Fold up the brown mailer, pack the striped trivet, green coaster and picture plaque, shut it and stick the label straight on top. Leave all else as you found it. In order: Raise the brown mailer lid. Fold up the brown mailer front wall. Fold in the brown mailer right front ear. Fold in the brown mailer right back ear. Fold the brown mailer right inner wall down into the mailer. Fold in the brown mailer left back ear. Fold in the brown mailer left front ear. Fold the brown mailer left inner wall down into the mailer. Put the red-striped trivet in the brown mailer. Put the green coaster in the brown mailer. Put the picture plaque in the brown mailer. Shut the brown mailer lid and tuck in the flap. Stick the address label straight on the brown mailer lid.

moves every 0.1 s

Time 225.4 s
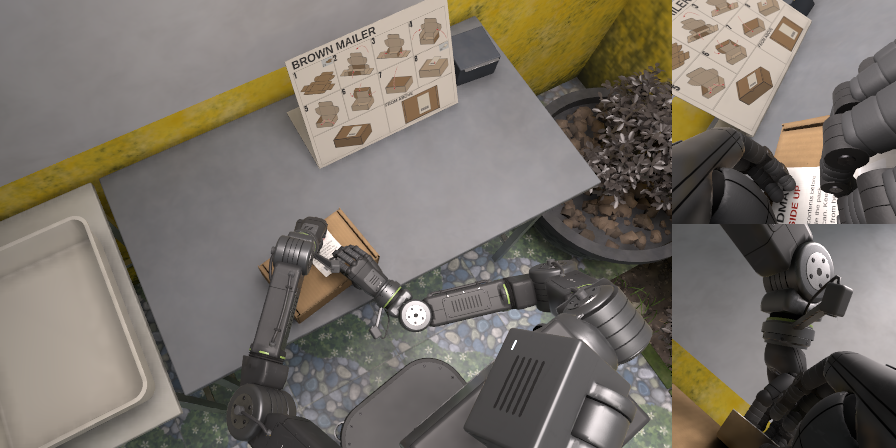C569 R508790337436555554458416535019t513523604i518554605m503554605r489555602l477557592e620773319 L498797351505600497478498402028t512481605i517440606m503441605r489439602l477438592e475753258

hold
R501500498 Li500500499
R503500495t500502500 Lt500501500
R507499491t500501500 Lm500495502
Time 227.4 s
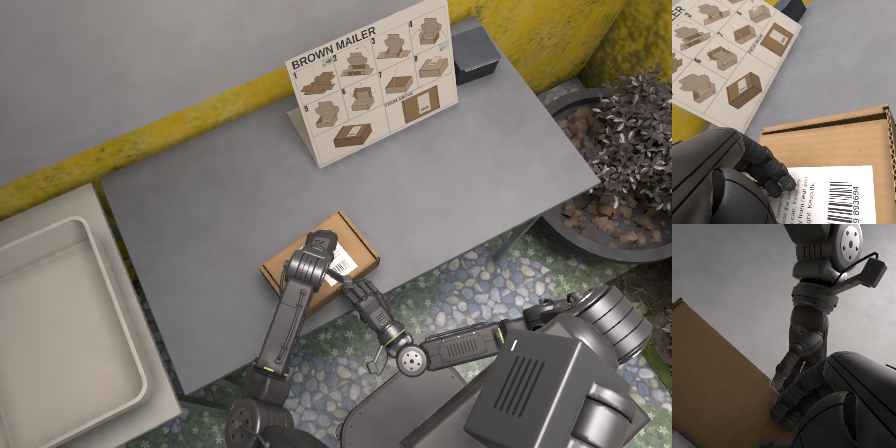C569 R515807324450557565465418545017t512524605i518554605m503554605r489555602l477557592e617780300 L505797343504600497478498402030t512481605i517440606m502436606r489439602l477438592e474756251

Rm501501500 L515504479m501503500
L513503483m501503500
L508503489m501503500
Rm500501501 Lm501503500
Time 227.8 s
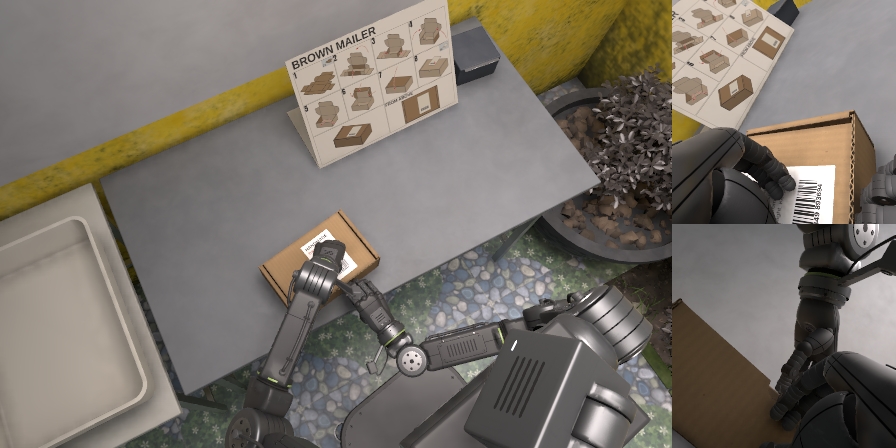C569 R515807324450557565465418545017t512524605i518554605m504554605r489555602l477557592e617780300 L508797338504600497478498402029t512481605i517440606m504439605r489439602l477438592e474758247

Rm500501501
hold
hold
Rm500502500 L499490497m500501501e494494502
R502499499 L497479495
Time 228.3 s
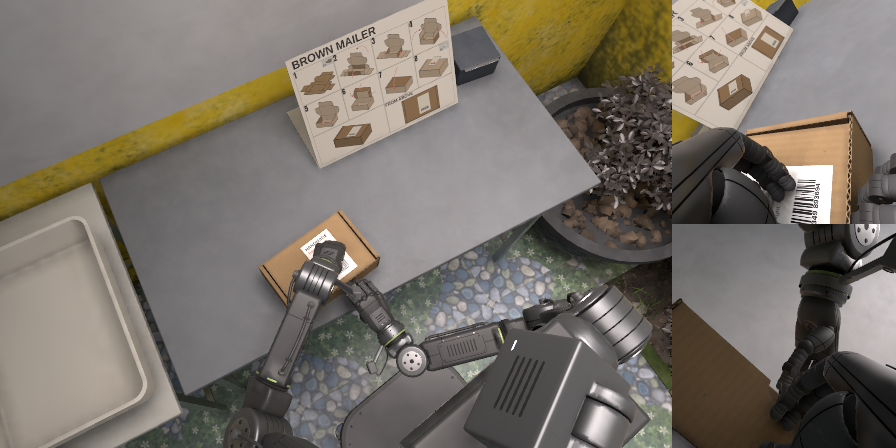C569 R515807324450557565465418545017t512524605i518554605m504555605r489555602l477557592e617780300 L508796337505600496478497402028t512481605i517440606m504441606r489439602l477438592e474758247

R508493494 L491471489m499500500
R516487491m499501500 L484471481
R525480496m500499500 L477473473
R533477506500500500500m500499500 L472475468
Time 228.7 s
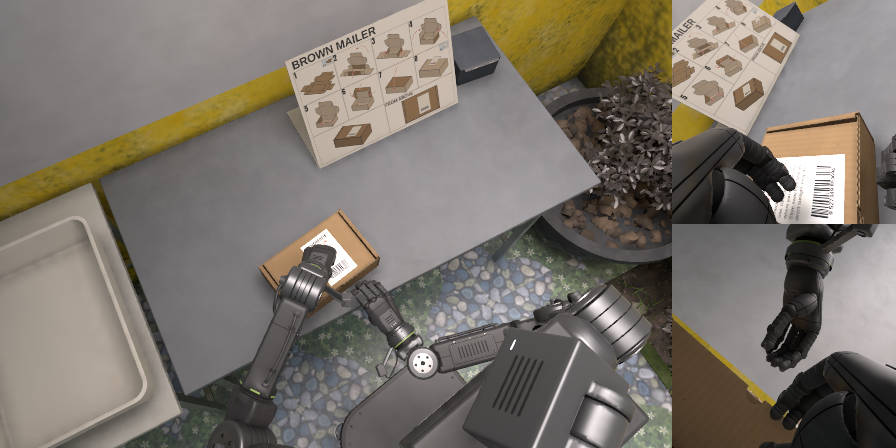C569 R521802322450557565465418545018t512524605i518554605m503555605r489555602l477557592e622779300 L502786331505600496478497402028t512481605i517440606m503441606r489439602l477438592e468753243

R538474517 L469477465
R542473524 L467479464
R544471528e544475526 L467479463
R545471530e544469528 L469480465
